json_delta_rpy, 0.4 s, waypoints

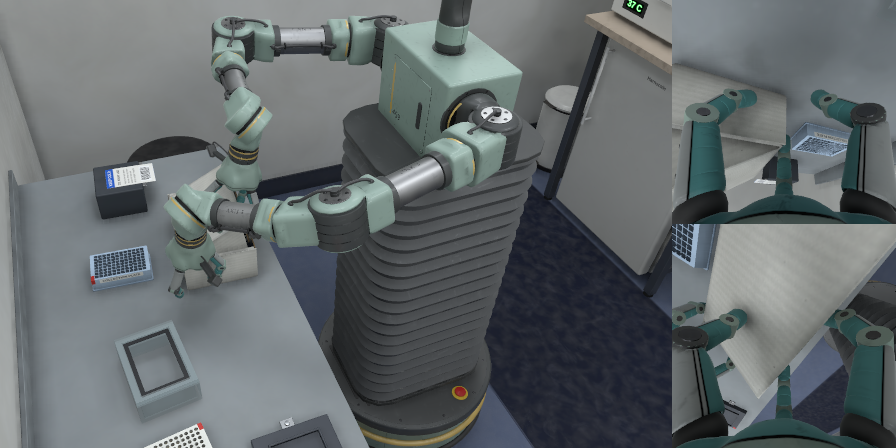R 500 -21 944, 20 -2 -98, -98 7 -20, 91, tips 0 -54 146, 46 26 146, -46 27 146. L 622 69 882, 5 -27 -96, 70 70 -16, 70, tips 0 43 147, 37 -21 146, -38 -21 147. Base. Camera 737 1014 1842, -32 -68 -66, -92 39 4

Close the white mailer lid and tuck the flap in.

{"right": {"position": {"x": -7.5, "y": -0.2, "z": -9.9}, "rotation": {"roll": 1.3, "pitch": 13.1, "yaw": -0.1}, "grip": 0.60, "thumb": {"thumb_x": 0.0, "thumb_y": 2.2, "thumb_z": 0.1}, "index": {"index_x": -3.0, "index_y": -2.0, "index_z": 0.0}, "middle": {"middle_x": 0.8, "middle_y": -2.6, "middle_z": -0.1}}, "left": {"position": {"x": 0.1, "y": -0.2, "z": -0.5}, "rotation": {"roll": 0.3, "pitch": -0.1, "yaw": -0.1}, "thumb": {"thumb_x": 0.0, "thumb_y": 0.2, "thumb_z": 0.0}, "index": {"index_x": 0.3, "index_y": -0.1, "index_z": 0.0}, "middle": {"middle_x": 2.0, "middle_y": -2.0, "middle_z": 0.0}}, "base": {"forward": -0.1, "left": 0.0, "turn_left": 0.0}}
